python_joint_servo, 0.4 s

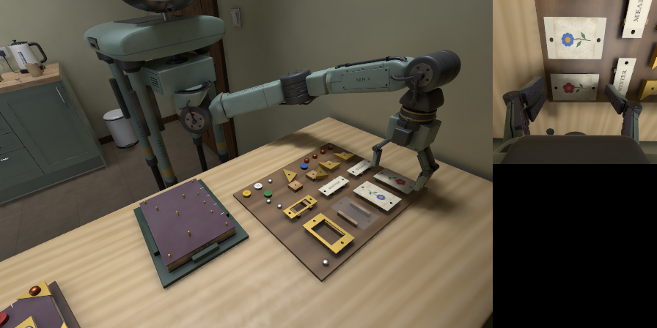R joints -45 104 80 52 -96 -107 85, 843 197 911, -1 -2 -100, -100 8 0, 101. Torso joints 544. Base. Camera 1003 -375 1324, -66 48 -58, 64 76 -10
arm.servo_j([-0.780, 1.807, 1.391, 0.907, -1.668, -1.859, 1.486])
arm.gripper.move(0.101)
torso.move(0.544)
base.move(0.000, 0.000, 0.000)

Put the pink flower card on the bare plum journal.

arm.servo_j([-0.781, 1.804, 1.394, 0.913, -1.660, -1.848, 1.484])
